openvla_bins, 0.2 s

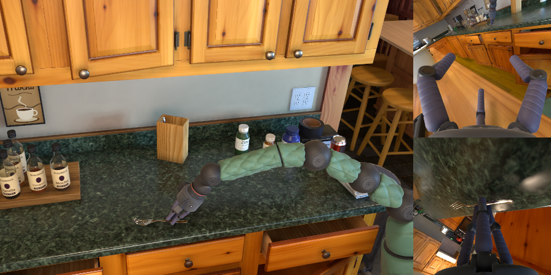R -124 292 1603, -58 69 44, 81 45 37, 12. L 673 517 1118, -89 -21 40, 44 -55 71, 102. Camera 1133, 4 -85 -53

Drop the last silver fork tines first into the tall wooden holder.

132 105 126 153 124 114 0 128 128 128 128 128 128 255
